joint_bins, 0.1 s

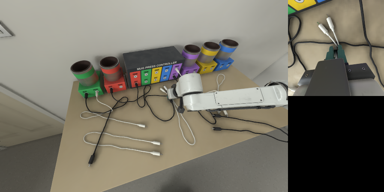R joints 65 83 -121 129 40 -67 84, 793 -62 20, 38 -4 -92, -9 -100 0, 16. Torso joints 436. Base. Head -14 54. Camera 512 177 497, 56 -15 -81, -25 -97 0

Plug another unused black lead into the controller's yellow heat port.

128 128 128 128 128 128 128 0 128 128 128 128 128 128
